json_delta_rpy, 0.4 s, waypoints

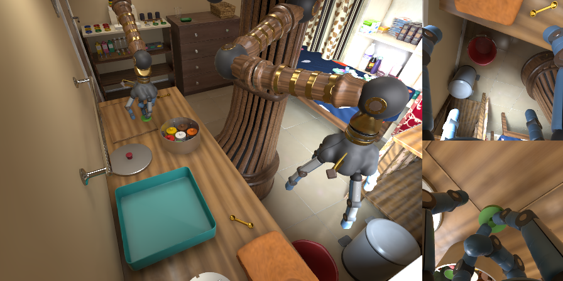R 612 -219 96, 14 -2 -99, -97 17 -14, 19, tips 0 -64 179, 14 0 178, 0 -26 113, -16 0 178. L 557 675 283, 0 0 -100, 70 -71 0, 195, tips 0 110 179, 110 0 179, 0 -110 179, -110 0 179. Base. Camera 1066 709 798, -53 -52 -67, -71 71 1

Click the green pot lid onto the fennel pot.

{"right": {"position": {"x": -1.0, "y": 14.4, "z": 11.9}, "rotation": {"roll": 0.0, "pitch": 0.2, "yaw": 3.0}, "thumb": {"thumb_x": 0.0, "thumb_y": -0.1, "thumb_z": 0.0}, "index": {"index_x": -4.6, "index_y": -0.1, "index_z": -2.4}, "middle": {"middle_x": 0.0, "middle_y": 0.1, "middle_z": 0.0}, "ring": {"ring_x": 3.8, "ring_y": 0.2, "ring_z": -2.0}}, "left": {"position": {"x": 0.3, "y": -0.3, "z": 0.0}}}
